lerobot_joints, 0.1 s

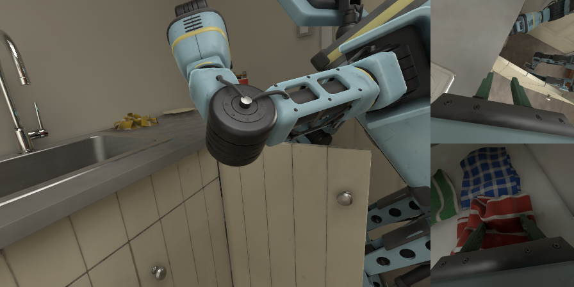R joints 65 9 -54 70 -9 -61 66, 633 -107 543, 67 -12 -73, -17 -99 0, 74. L joints 105 57 -33 112 109 -106 -21, 455 266 1019, 9 -46 -88, -98 -18 -1, 38. Torso joints 300. Base. Camera 126 822 1064, 52 -81 -26, -85 -51 -12
{"right_j1.pos": 64.5, "right_j2.pos": 9.2, "right_j3.pos": -53.6, "right_j4.pos": 69.6, "right_j5.pos": -9.1, "right_j6.pos": -61.0, "right_j7.pos": 66.2, "right_grip.pos": 67, "left_j1.pos": 104.9, "left_j2.pos": 57.0, "left_j3.pos": -32.6, "left_j4.pos": 112.1, "left_j5.pos": 108.9, "left_j6.pos": -106.1, "left_j7.pos": -21.3, "left_grip.pos": 35, "t1.pos": 300.2, "forward.pos": 0.0, "left.pos": 0.0, "turn_left.pos": 0.0}

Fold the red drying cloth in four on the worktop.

{"right_j1.pos": 64.6, "right_j2.pos": 8.7, "right_j3.pos": -53.7, "right_j4.pos": 67.8, "right_j5.pos": -9.3, "right_j6.pos": -59.9, "right_j7.pos": 66.5, "right_grip.pos": 67, "left_j1.pos": 104.9, "left_j2.pos": 56.9, "left_j3.pos": -32.7, "left_j4.pos": 111.9, "left_j5.pos": 108.8, "left_j6.pos": -106.1, "left_j7.pos": -21.4, "left_grip.pos": 35, "t1.pos": 300.1, "forward.pos": -0.2, "left.pos": 0.0, "turn_left.pos": 0.0}
